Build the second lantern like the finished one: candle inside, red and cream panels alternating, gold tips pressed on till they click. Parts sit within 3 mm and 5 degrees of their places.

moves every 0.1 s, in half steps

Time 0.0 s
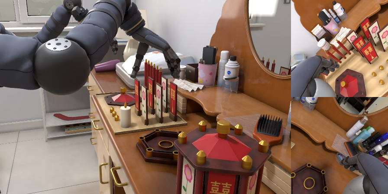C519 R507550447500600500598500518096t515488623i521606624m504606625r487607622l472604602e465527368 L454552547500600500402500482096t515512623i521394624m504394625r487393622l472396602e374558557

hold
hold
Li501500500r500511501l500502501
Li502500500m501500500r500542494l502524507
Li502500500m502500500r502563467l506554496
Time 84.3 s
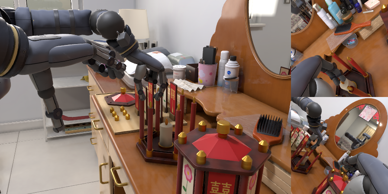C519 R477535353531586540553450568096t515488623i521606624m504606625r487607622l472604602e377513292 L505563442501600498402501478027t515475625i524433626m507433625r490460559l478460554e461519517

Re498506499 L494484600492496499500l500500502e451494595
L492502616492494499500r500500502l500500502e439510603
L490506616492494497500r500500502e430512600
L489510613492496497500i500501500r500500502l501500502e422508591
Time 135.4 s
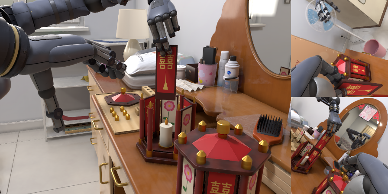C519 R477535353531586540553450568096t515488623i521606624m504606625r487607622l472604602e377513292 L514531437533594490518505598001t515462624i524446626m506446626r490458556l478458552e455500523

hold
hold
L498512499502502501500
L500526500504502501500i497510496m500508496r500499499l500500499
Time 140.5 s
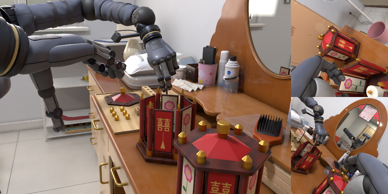C519 R477535353531586540553450568096t515488623i521606624m504606625r487607622l472604602e377513292 L515560455531595501480505598024t515473625i523434626m507433626r490459563l478461559e447508537

L505504563499462502500r500500502e467478533
L505504563499462504500r500500502e469476527
L505502562497462503500
L505504562497462503500r500501501
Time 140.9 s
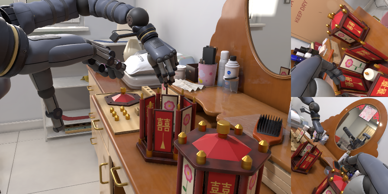C519 R477535353531586540553450568096t515488623i521606624m504606625r487607622l472604602e377513292 L516561469528596508453506588024t515473625i523434626m507433626r490459565l479461559e440504544

L505504562499462504500
L505504563499462504500
L505502563499462502500
L506502564499462502500e477494517
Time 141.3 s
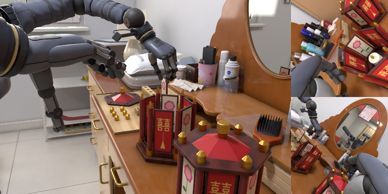C519 R477535353531586540553450568096t515488623i521606624m504606625r487607622l472604602e377513292 L517561483523596514430506572024t515473625i523434626m507433626r490460566l479461559e435503549

L506502564497462503500e480496514
L505504563497462503500e480498514
L505504562499462502500
L505504563499462504500
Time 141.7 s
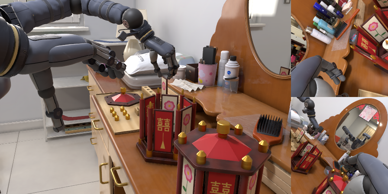C519 R477535353531586540553450568096t515488623i521606624m504606625r487607622l472604602e377513292 L518562496516597517413506549024t515473625i523434626m507433626r490460566l479461559e430503552

L506504564499462504500
L506504564499462504500
L506504564497462501500
L506502564497462501500e492500505
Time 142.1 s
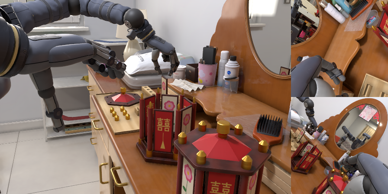C519 R477535353531586540553450568096t515488623i521606624m504606625r487607622l472604602e377513292 L520563510509598519403505522024t515473625i523434626m507433626r490460566l479461559e427504554

L505504563499462504500e495494502
L505504563499462504500
L506506564499462504500
L506506564499462504500
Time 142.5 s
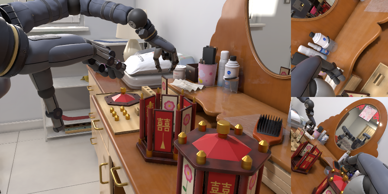C519 R477535353531586540553450568096t515488623i521606624m504606625r487607622l472604602e377512292 L520564524501598518400502494024t515473625i523434626m507433626r490460566l479461559e427504555

L505512562499462502500
L505520557499464502500
L505528544499472502500
L502532529499482502500e508502495
